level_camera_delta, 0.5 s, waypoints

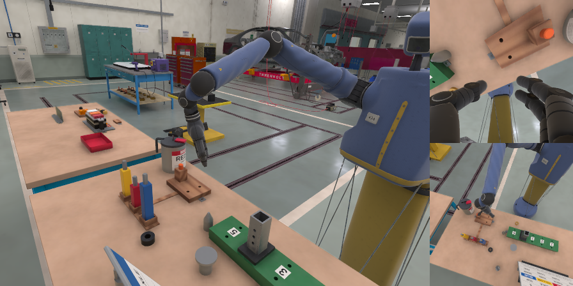R -28 467 945, 25 97 4, -14 -1 99, 56, tips 0 -40 176, 15 39 178, -15 39 178. Base. Camera 657, 2 39 92, 100 -5 0

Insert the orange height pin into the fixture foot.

R406506556506474519500t500500500i500500500m500500500 B500500500
